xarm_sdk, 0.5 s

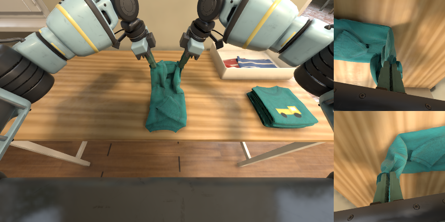R 650 -64 960, 14 32 -94, -99 0 -14, 5. L 650 59 961, 14 -31 -94, 99 -1 15, 2. Base. Head 0 55. Camera 206 0 1239, 57 0 -82, 0 -100 0
right.set_servo_cartesian([649.9, -63.7, 960.5, -171.4, 18.2, -87.6])
right.set_gripper_position(37)
left.set_servo_cartesian([649.5, 58.8, 961.0, 171.0, 17.7, 86.6])
left.set_gripper_position(18)
base.move(0.0, 0.0, 0.0)
head.move(0.0, 55.0)

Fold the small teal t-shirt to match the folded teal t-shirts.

right.set_servo_cartesian([616.2, -62.3, 961.6, -166.4, 17.9, -86.0])
right.set_gripper_position(52)
left.set_servo_cartesian([615.3, 60.4, 961.7, 166.4, 17.8, 85.3])
left.set_gripper_position(0)
base.move(-0.1, 0.0, 0.0)
head.move(0.0, 54.9)
